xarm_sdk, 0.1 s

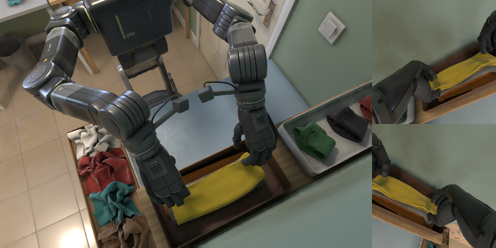R 677 -130 483, 10 15 -98, 99 -6 9, 29, tips 15 25 124, 21 69 125, 4 69 125, -12 69 122, -27 71 110. L 685 42 484, 9 -16 -98, -99 2 -10, 29, tips 15 -25 124, 21 -69 125, 4 -69 125, -13 -69 122, -28 -71 109. Base. Camera 772 -142 1043, -36 16 -92, 46 89 -3
right.set_servo_cartesian([677.0, -129.9, 483.4, 174.5, -8.7, 87.4])
right.set_gripper_position(254)
right.move_thumb(15.1, 25.1, 124.0)
right.move_index(21.4, 68.6, 125.0)
right.move_middle(4.1, 68.9, 125.0)
right.move_ring(-12.3, 69.0, 121.6)
right.move_little(-27.3, 71.1, 109.5)
left.set_servo_cartesian([684.9, 42.4, 484.1, -174.3, -9.1, -92.3])
left.set_gripper_position(255)
left.move_thumb(15.1, -24.8, 124.4)
left.move_index(21.3, -68.7, 125.5)
left.move_middle(4.3, -68.6, 125.5)
left.move_ring(-12.5, -69.0, 121.9)
left.move_little(-27.6, -70.7, 109.1)
base.move(0.0, 0.0, 0.0)

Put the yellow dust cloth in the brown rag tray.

right.set_servo_cartesian([675.5, -130.2, 489.8, 174.1, -9.1, 87.6])
right.set_gripper_position(252)
right.move_thumb(15.1, 24.7, 124.1)
right.move_index(21.4, 68.5, 125.0)
right.move_middle(4.2, 68.8, 125.0)
right.move_ring(-12.1, 69.6, 121.4)
right.move_little(-27.1, 71.1, 109.5)
left.set_servo_cartesian([683.2, 42.1, 490.3, -174.0, -9.3, -92.3])
left.set_gripper_position(257)
left.move_thumb(15.1, -24.9, 124.4)
left.move_index(21.3, -68.6, 125.5)
left.move_middle(4.2, -69.1, 125.6)
left.move_ring(-12.6, -69.1, 121.9)
left.move_little(-27.6, -70.8, 109.0)
base.move(-0.1, 0.0, 0.0)
